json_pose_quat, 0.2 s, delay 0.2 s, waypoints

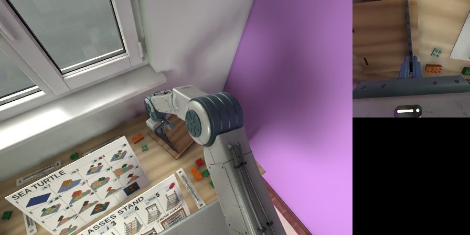R 66 611 123, -1 -2 -100, -94 -35 2, 6. Base. Head 63 57. Camera -45 213 870, 24 48 -84, 89 -45 0
{"arm": {"position": [0.066, 0.611, 0.123], "rotation": [0.010, 0.820, -0.572, 0.000], "gripper": 0.006}, "base": [0.000, 0.000, 0.000], "head": [1.107, 0.999]}

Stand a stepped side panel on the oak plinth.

{"arm": {"position": [0.064, 0.610, 0.115], "rotation": [0.003, 0.820, -0.572, 0.006], "gripper": 0.000}, "base": [0.000, 0.000, -0.001], "head": [1.096, 0.999]}
